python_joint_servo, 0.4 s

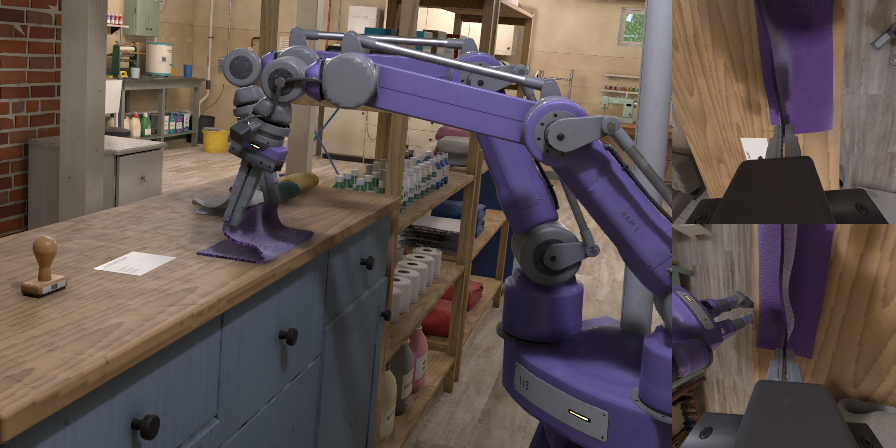R joints 28 24 86 8 102 -72, 443 -389 1100, -21 21 -96, 66 -69 -30, 3. L joints -35 41 77 1 67 -102, 571 -243 1098, 22 -23 -95, -66 68 -32, 3. Torso joints 323. Camera 1070 1073 1381, -45 -87 -20, -89 45 8
right.servo_j([0.490, 0.425, 1.509, 0.132, 1.781, -1.254])
right.gripper.move(0.003)
left.servo_j([-0.611, 0.712, 1.344, 0.018, 1.178, -1.775])
left.gripper.move(0.003)
torso.move(0.323)

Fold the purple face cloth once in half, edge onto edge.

right.servo_j([0.497, 0.501, 1.582, 0.115, 1.753, -1.262])
right.gripper.move(0.000)
left.servo_j([-0.612, 0.768, 1.425, 0.033, 1.125, -1.780])
left.gripper.move(0.000)
